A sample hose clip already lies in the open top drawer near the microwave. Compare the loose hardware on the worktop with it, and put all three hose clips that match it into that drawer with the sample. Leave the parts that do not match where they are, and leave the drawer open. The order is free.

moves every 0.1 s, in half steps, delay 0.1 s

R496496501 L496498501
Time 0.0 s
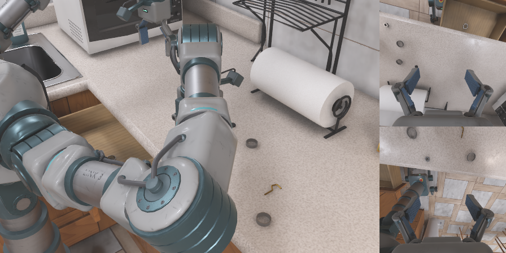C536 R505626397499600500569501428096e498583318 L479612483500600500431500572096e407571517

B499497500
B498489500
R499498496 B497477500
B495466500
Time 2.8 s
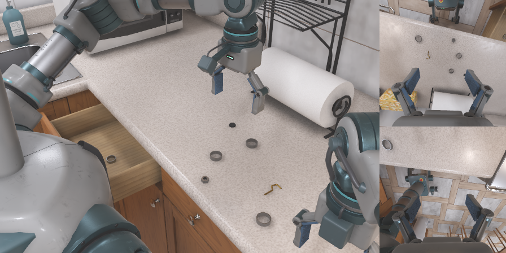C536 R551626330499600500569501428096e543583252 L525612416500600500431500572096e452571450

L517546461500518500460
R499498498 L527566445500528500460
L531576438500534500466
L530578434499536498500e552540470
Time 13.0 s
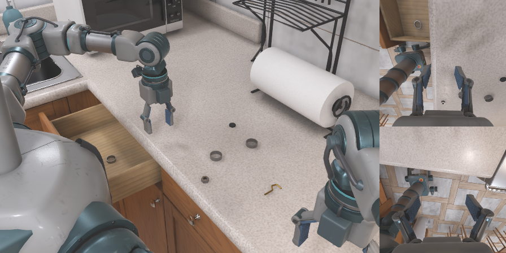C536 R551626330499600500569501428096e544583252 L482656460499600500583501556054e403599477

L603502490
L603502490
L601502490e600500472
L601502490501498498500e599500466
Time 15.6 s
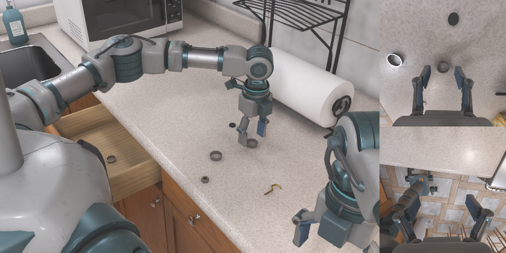C536 R551626330499600500569501428096e543583252 L541664454500600501582500557054e460604456

L498508499
L498502499
hold
L496498501500500500468
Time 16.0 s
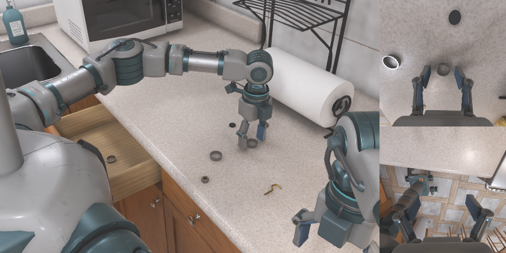C536 R551626330499600500569501428096e543583252 L542667454500600500582500557054e461606456

hold
hold
hold
hold
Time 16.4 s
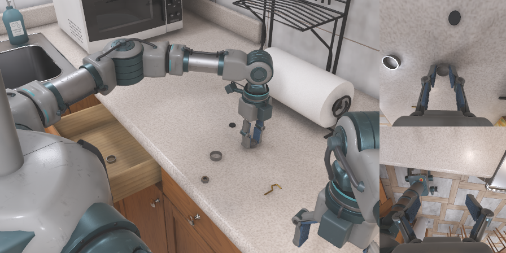C536 R551626330499600500569501428096e543583252 L541667454500600500582500557028e461606456

hold
L496496499500500500493
L496496499500500500504
hold
hold
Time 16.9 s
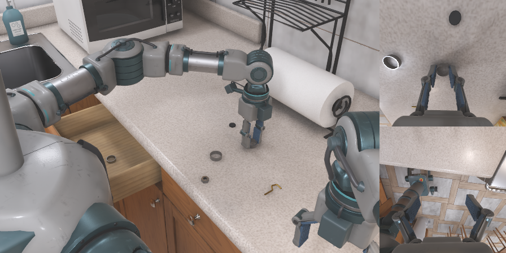C536 R551626330499600500569501428096e543583252 L541667454500600500582500557028e461606456

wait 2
L488470501e496480501
L474444505
L443444513
L414460520500500500500
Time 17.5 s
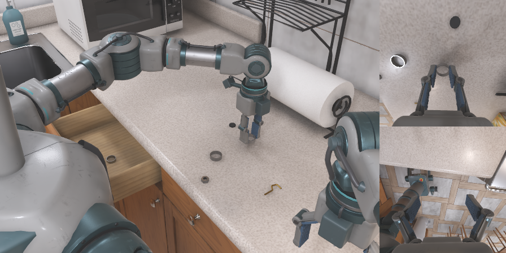C536 R551626330499600500569501428096e543583252 L538659454500600500582500557028e454601461

L399478524
L393492526e411492546
L393498526e409494538
L395498525e407496533
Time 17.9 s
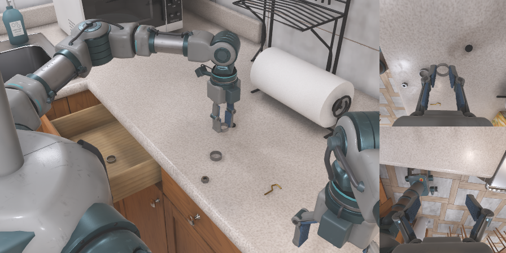C536 R551626330499600500569501428096e543583252 L519656459501600501582499557028e438599470

L395500525
L395496525
L393500524
L393498526
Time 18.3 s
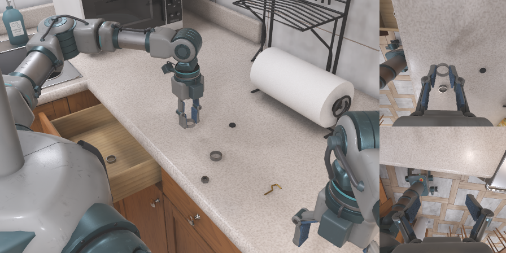C536 R551626330499600500569501428096e543584252 L496656465501600501582499557028e416599476

L395500523
L393502520e401508495
L392504516
L394506513
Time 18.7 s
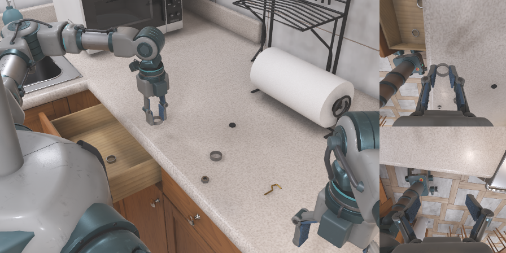C536 R551626330499600500569501428096e543584252 L474656470501600501582499557028e393601476

L395516509
L396526505
L403542501
L415558499
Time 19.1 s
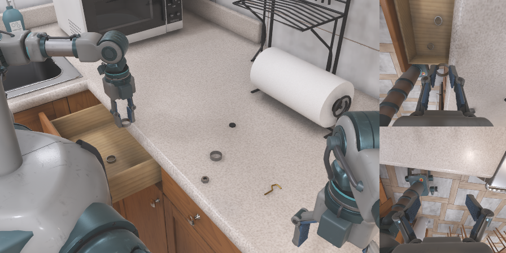C536 R551626330499600500569501428096e544584252 L451660472501600501582499557028e370606470

L435576498
L454590498
L475596498
L491598498
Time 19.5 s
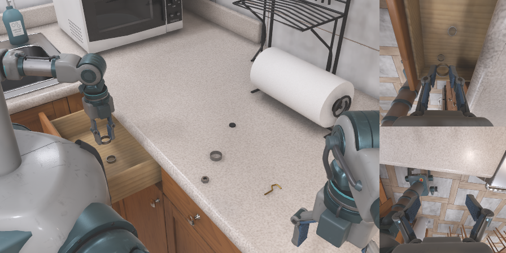C536 R550626330499600500569501428096e543583252 L436677471500600500582500557028e357612464

L498598499
L498594501e527512516
L500580500
L500562500
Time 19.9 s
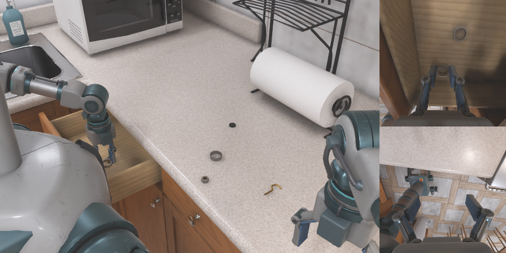C536 R551626330499600500569501428096e544583252 L435699471499600500582500557028e360615466

L499542498
L499526498502500499526
L499512498
hold
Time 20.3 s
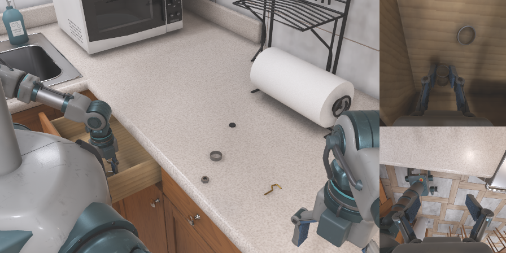C536 R550626330499600500569501428096e544583252 L435710471500600501582500557028e364618468

hold
hold
hold
hold
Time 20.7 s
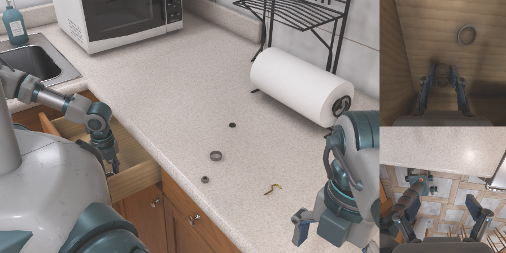C536 R551626330499600500569501428096e544583252 L435711471500600501582500557041e364618468

hold
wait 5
L501498498
hold
hold
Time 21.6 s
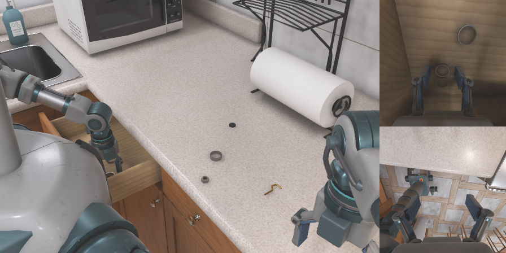C536 R551626330499600500569501428096e544583252 L435711471500600501582500557054e365618468

hold
L498460499
L498422499
L499402498
L499394498
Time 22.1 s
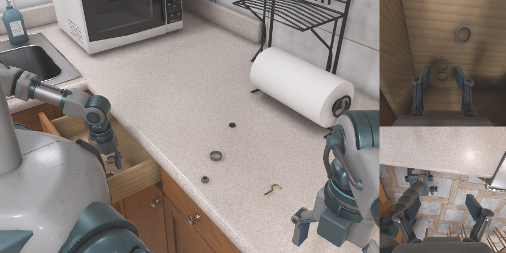C536 R551626331499600500569501428096e544583252 L435703471500600501582499557054e361616466

L503390497
L507390496
L516392492498500501500
L531398486
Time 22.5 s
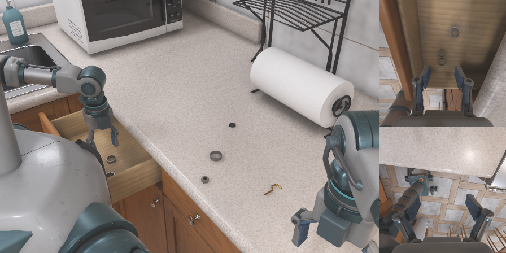C536 R550626330499600500569501428096e544583252 L436679471500600502582499557054e357613463

Re501498502 L553410480e551468530
L570424474
L585444468
L593466461
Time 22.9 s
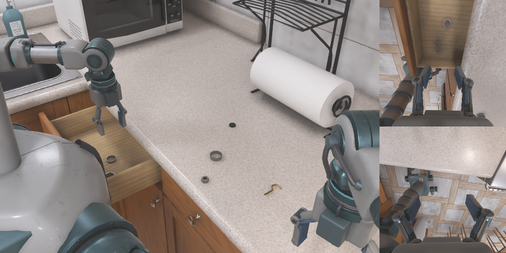C536 R550626330499600500569501428096e543583252 L447660467500600501583499556054e367606469

L599484460
L600496462e611478523
L600502462e609482515
L600502462e613484506
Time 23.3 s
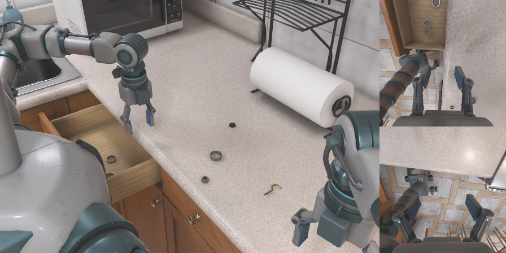C536 R551626330499600500569500428096e544583252 L468656459499600501583501556054e390601476

L600504462
L600502462
L600504462499500496500
L598504462
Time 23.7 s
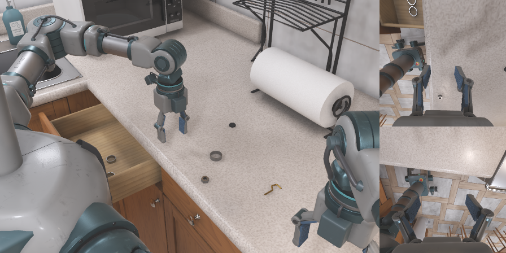C536 R551626330499600500569501428096e544583252 L491657451499600500583501556054e415598476

L588502467e590500474
L575502472e578500473
L557500479e558502477
L536500488e537502484
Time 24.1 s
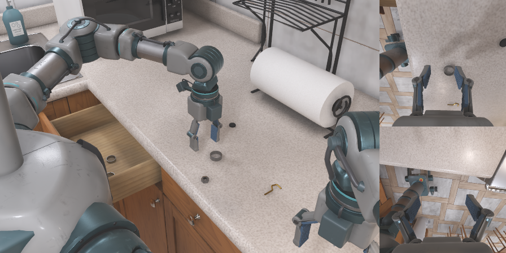C536 R551626330499600500569501428096e544583252 L513659442499600500583501556054e438599469

L515498496
L502496499
hold
hold
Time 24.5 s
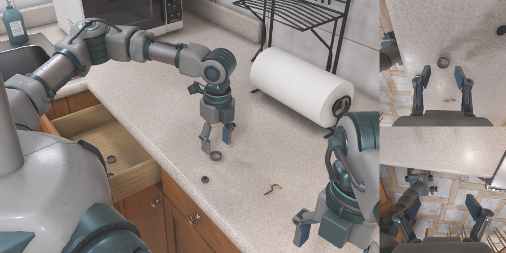C536 R551626330499600500569501428096e543583252 L517659441500600500583500556054e441598468

hold
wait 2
L497498503
hold
L496496501
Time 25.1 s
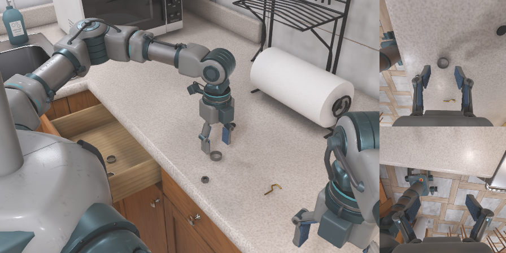C536 R551626330499600500569501428096e543583252 L516659441500600500583500556054e440599469

hold
hold
L496512501
L498526501
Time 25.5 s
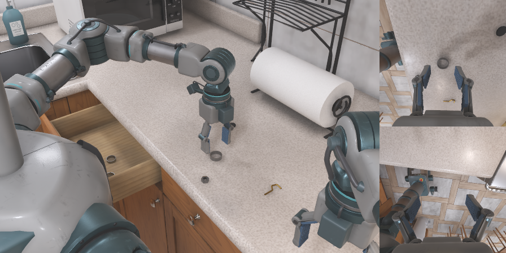C536 R551626330499600500569501428096e543583252 L516659441500600500583500556054e440599469

L498528501
L498522501
L496516501
L496510499
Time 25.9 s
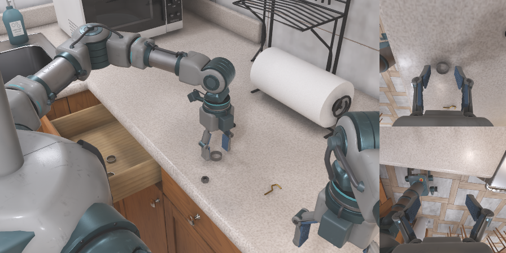C536 R551626330499600500569501428096e543583252 L516665442500600500583500556054e441602469

L496504499
hold
L498498501500500500468
hold
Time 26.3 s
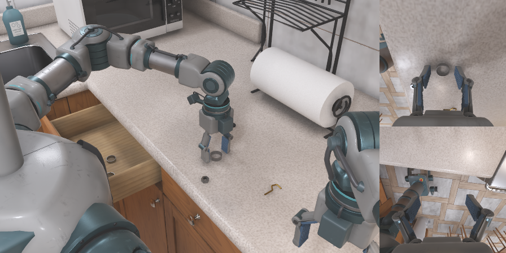C536 R551626330499600500569501428096e543583252 L516667442500600500583500556054e441603469

hold
hold
hold
hold
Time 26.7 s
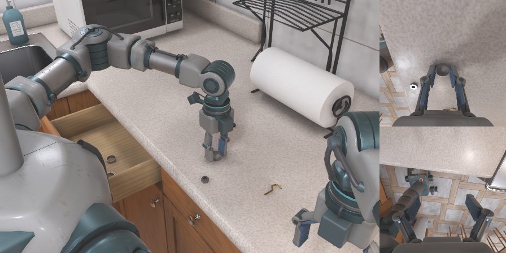C536 R551626330499600500569501428096e543583252 L516667442500600500583500556031e441603469

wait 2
L487468505
L473442515
L447444533e447474518
L421462547e424480524
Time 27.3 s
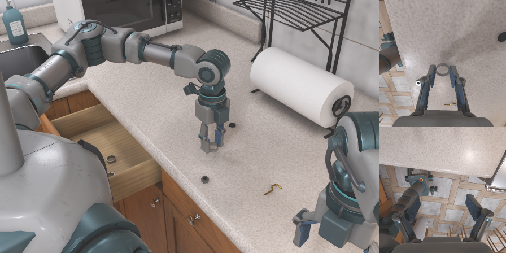C536 R551626330499600500569501428096e543583252 L513659444501600500583499556031e437600470

L407480557
L402494561
L405496562
L404500558e399506510
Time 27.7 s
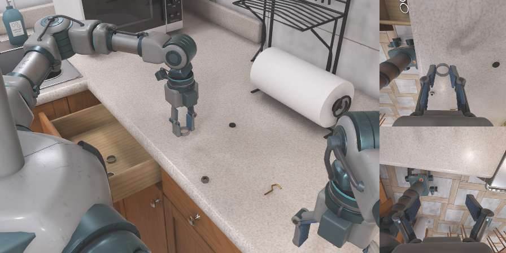C536 R551626330499600500569501428096e543584252 L493656456501600500583499556031e417598476

L401500557
L400500553
L399504547
L396506544
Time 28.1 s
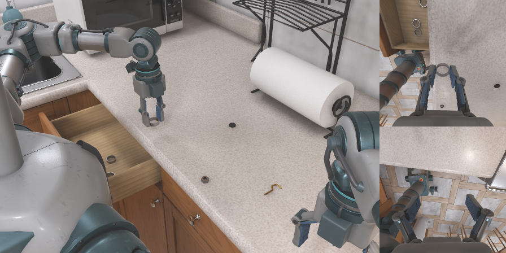C536 R551626330499600500569501428096e544584252 L472656469501600500583499556031e394601476

L394512538
L395520532500500500500
L399536524
L406550518
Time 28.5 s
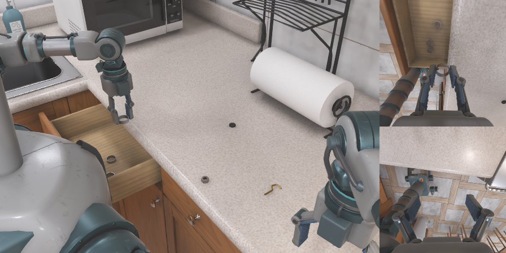C536 R551626330499600500569501428096e544584252 L449660477501600500583499556031e370607471

L420568511
L435584505
L457594501
L473602499
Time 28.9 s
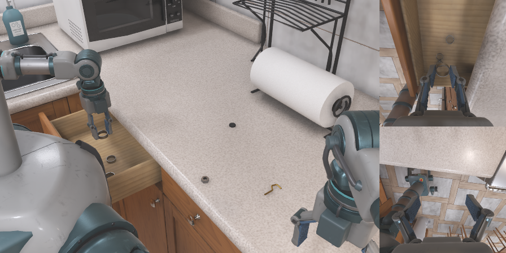C536 R550626330499600500569501428096e544584252 L433677479501600500583500556031e355612462

L485604500
L496600499e521510515
L499586498e528504520
L500568500e527508516
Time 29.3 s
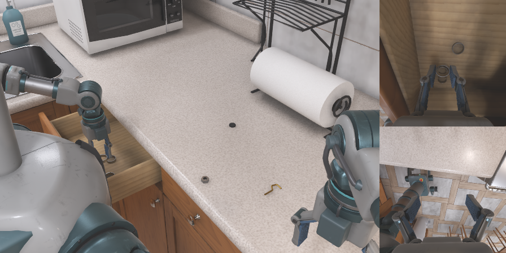C536 R550626330499600500569501428096e544583252 L430700479500600499583500556031e356615463

L500546500
L499530498500500500523
L499512498
hold
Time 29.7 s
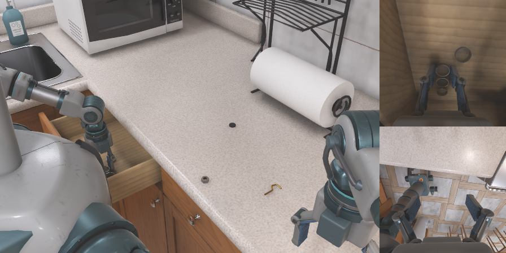C536 R550626330499600500569501428096e544583252 L430711479500600500583500556045e361617466

L499496498
hold
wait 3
L501496498
hold
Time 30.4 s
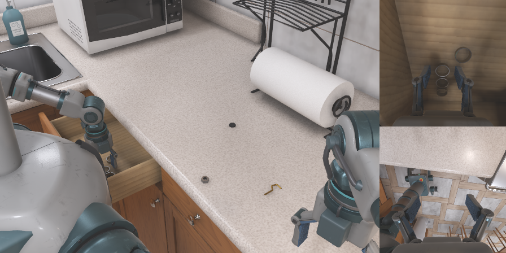C536 R550626330499600500569501428096e544583252 L430711479500600500583500556054e361617466

hold
hold
L499460498
L499420496
L499398496
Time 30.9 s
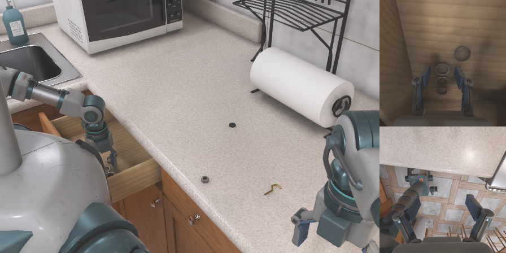C536 R551626331499600500569501428096e544583252 L430707479500600500583500556054e359616465

L499390496
L499386498
L499386498
L499386498
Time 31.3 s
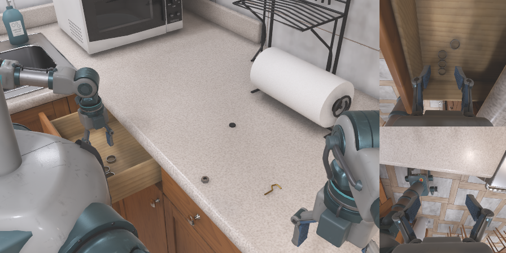C536 R550626330499600500569501428096e544583252 L430684478501600500583499556054e353613461

L498390499
L498406499
L499428498
L499460498
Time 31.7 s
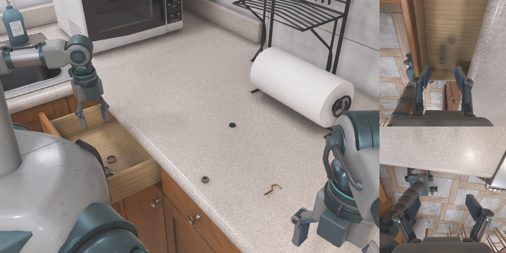C536 R550626330499600500569501428096e544583252 L430662478501600500583499556054e352611460

hold
hold
hold
hold
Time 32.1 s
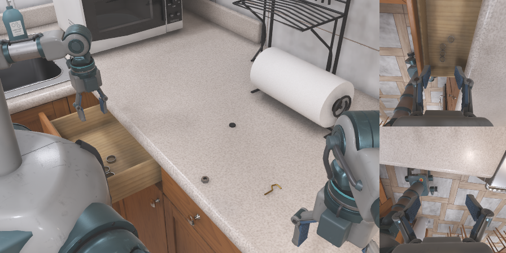C536 R550626330499600500569501428096e544583252 L430657478500600500583500556054e352611460

hold
hold
L499496498
hold
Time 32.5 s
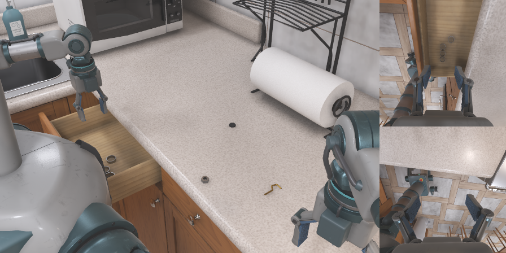C536 R550626330499600500569501428096e544583252 L430657478500600500583500556054e352611460

hold
hold
hold
hold
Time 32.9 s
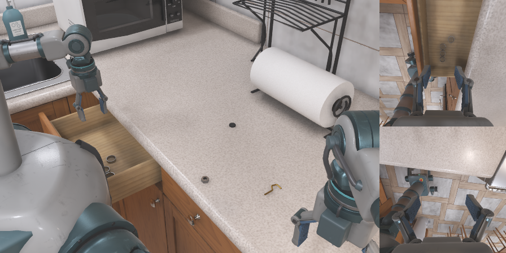C536 R550626330499600500569501428096e544583252 L430657478500600500583500556054e352611460

done
